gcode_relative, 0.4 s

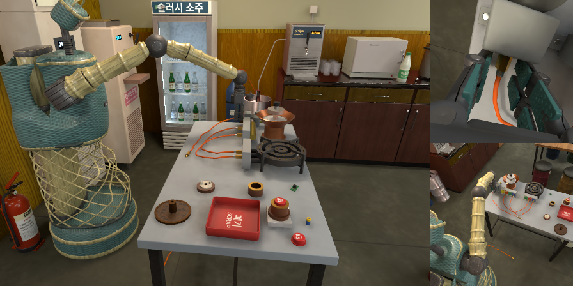R 974 -33 859, 0 0 -100, -16 -99 0, 31. Camera 749 -1649 1448, 5 90 -43, 100 -5 0

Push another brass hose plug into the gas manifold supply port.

G91 G1 X-33.4 Y-24.1 Z28.7 A0.1 B0.0 C-4.0 S31.9
